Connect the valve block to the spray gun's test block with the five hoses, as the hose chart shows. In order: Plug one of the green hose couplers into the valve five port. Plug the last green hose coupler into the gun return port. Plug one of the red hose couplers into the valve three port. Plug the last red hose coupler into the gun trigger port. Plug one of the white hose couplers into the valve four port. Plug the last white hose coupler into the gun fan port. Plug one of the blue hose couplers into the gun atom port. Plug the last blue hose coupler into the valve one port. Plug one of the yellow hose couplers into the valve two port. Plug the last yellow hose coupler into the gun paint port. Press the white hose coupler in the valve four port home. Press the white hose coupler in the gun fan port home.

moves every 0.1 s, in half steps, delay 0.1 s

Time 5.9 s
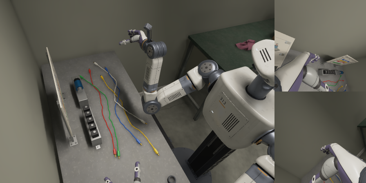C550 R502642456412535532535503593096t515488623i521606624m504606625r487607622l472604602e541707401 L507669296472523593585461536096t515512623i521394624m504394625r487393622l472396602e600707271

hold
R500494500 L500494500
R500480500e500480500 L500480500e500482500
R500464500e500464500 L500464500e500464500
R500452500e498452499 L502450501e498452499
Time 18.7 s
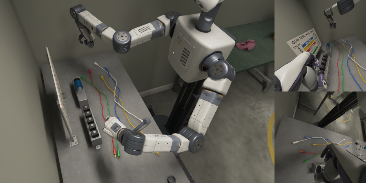C550 R433699499459590486590537477015t517525607i518565608m506544574r490540566l479539560e495652463 L496703357489594532571530437011t517473607i518439608m506456575r490460566l479461560e586699344

R482558480466520491500t500504500i500495500e477480542 L516538486477522519500t501496500i501506500
R482562480467520492500i500495500e477482545 L514540488474522519500t501496500i501506500
R482564480467520492500t500503500i500495500e474482554 L514540488474522519500t500496500i500506500
R483568482467518492500t500503500i501495500e477490561 L513542487477522519500t500496500i500505500
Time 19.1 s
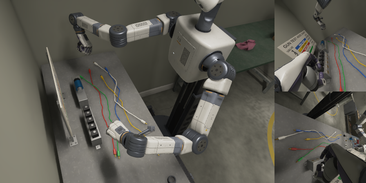C550 R430710494462588472588525459009t517529607i518560608m506544574r490540566l479539560e490648472 L498710354481596519558527423004t518469607i519445608m506456575r490460566l479461560e591701344

R483572482467518492500t500504500i501495500e475504572 L513544487477522519500t500496500i500504499
R483574482467520492500t500504500i501495500e481520573 L512544488475522518500t500495500
R483578485469520490500t500504500i500495500e487546579 L512548488474522519500i500501499
R487584487476514493500t500504500i500496500e497564571 L509548489476522520500t500496500
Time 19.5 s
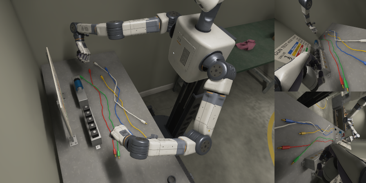C550 R426725490463582457582508443001t517533607i519555608m506544574r490540566l479539560e486652488 L500719351470595506541519411000t518464607i519449608m506456575r490460566l479461560e596702344

R487584490485508498500t500504499i500497499 L509548489477522519500t500495500
R491566492493504500500t500504499 L508540491482518515500
R497546498498502499500t500504500e505532538 L504528493487512511500
R501532498t500504500e497506540 L503522495489508507500t500498498i500503499m500500498r500500499l500500499
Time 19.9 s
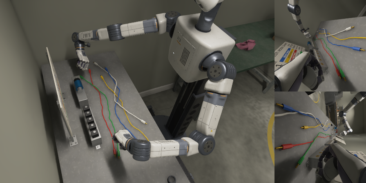C550 R424740487462579452579500439000t517537606i519552608m506544574r490540566l479539560e486664499 L502728348459591497527509404000t518460607i519448608m506456575r490460566l479461560e600704345

R499526497499500502500t500504500e498496541 L502522497490508505500m500500497r500500497l500500497
R498520499t500500499e501500533 L502526497490508508500m500500497
R500514500t501502499i501497499m500500499r500500499l500500499e502502515 L501542494490510508500m500500497r500500497
R500506500502500501500m500500497r500500497l500500497e501498503 L501558491490510508500m500500497r500499498l500499498
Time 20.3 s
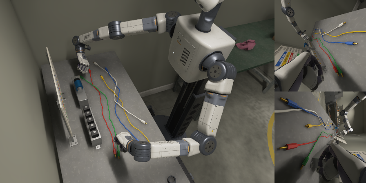C550 R424745487462579451579500438000t517539606i519552608m506544574r490540566l479539560e486664505 L502733347453588493521503402000t517461607i519449608m506456572r490460563l479461557e602705346

Rt501506497i501494497 L498566492m500500497r500499498
Rt500502499i500497499m500500497r500500497l501501497 L497560493
Rt500502499m500500497r500500497l501501498 L498538496r500500499
Rm500500497l501501498
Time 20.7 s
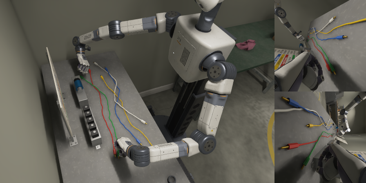C550 R424745487461579452579501438000t517540606i519551608m506544571r490540562l479540556e486663505 L501745345451587492517501401000t517461607i519449608m506456569r490459561l478460556e602707348

Rr500501498
Ri500499499r500501499l500500499 Ll500500499
hold
L500500500
hold
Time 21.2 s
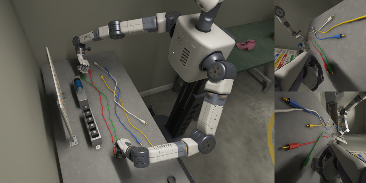C550 R424745487461579452579501438000t517539606i519551608m506544568r490541560l478540555e486663505 L501746345451587492517500401000t517461607i519449608m506456569r490459561l478460555e602707348

hold
R502502501502498501500
R501502503502494504500
R502504504501492505500t500502499
R503506507503490507500
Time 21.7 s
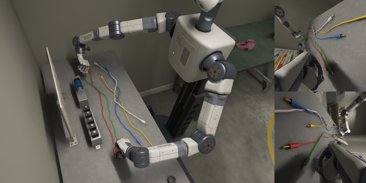C550 R424746487461578451581503441000t517539606i519551608m506544568r490541560l478540555e486664505 L501746346451587492517500401000t517461607i519449608m506456569r490459561l478460555e602707348

R503508507505486510500
R502508508506482513500
R502510508506480513500
R504510509508478514500 Lt500499499
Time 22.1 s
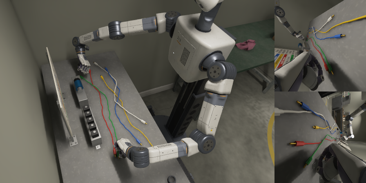C550 R424747489461577450586512451000t517539606i519551608m506544568r490541560l478540555e486664504 L501746346451587492517501401000t517461607i519449608m506456569r490459561l478460555e602707348

R504512509508474517500e499510486 Li500501499
R504512509508470517500
R505512508508466517500 Li501501499
R505510510507464519500
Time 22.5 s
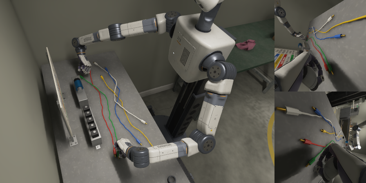C550 R425750491463575446592525471000t517539606i519551608m506544568r490541560l478540555e487666502 L501746346451587492517501401000t517461606i519449608m506456569r490459561l478460555e602707348

R505512510508458521500
R505512510509456520500e505512484
R508510507509452520500t501501499e504514482
R508510507507448519500e506512483 Lt501498499
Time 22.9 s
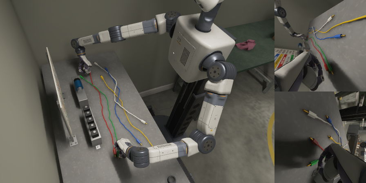C550 R427752493472574439591541507000t517539606i519551608m506544568r490541560l478540555e488668499 L501746345451587492517500401000t517461606i520449608m506456568r490459561l478460555e602707348

R509508505507444519500e504510482 Li500502499
R511510505507440516500i501499499e505514484
R512508503508434514500t500502499e504512482 Lt500498499
R512508503506432513500e505514480
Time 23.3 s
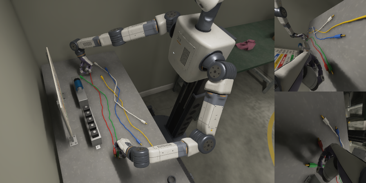C550 R430754493489574434577549542000t518539606i520551608m506544568r490541560l478540555e489670496 L501746346451587492517500401000t518461606i520449607m506456568r490459561l478460555e602707348

R513506498504430509500i500499499e509514482
R515506498503426507500
R515506498502422504500
R517504499503420499500
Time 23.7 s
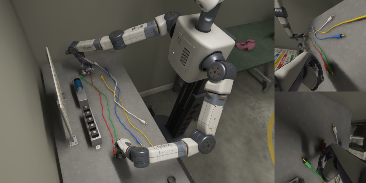C550 R434755493520576438542551575000t518539606i520551607m506544568r490541560l478540555e490673493 L501746345451587492517501401000t518461606i520449607m506456568r490459561l478460555e602707348

R521504496502416497500
R522504495502414492500e514520466
R522504495501412487500e517520473
R522502495501410482500e515520476
